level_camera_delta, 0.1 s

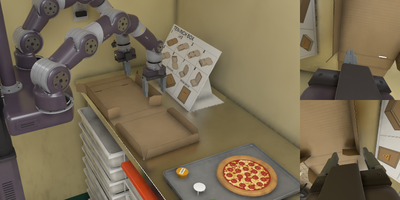R 16 825 1536, 0 100 0, 88 0 47, 79. L -115 820 1719, 10 99 -6, -89 6 -45, 0. Base. Camera 1788, 0 49 87, 100 0 0

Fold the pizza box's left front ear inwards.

R480486503501500502502 L532499537507498499501
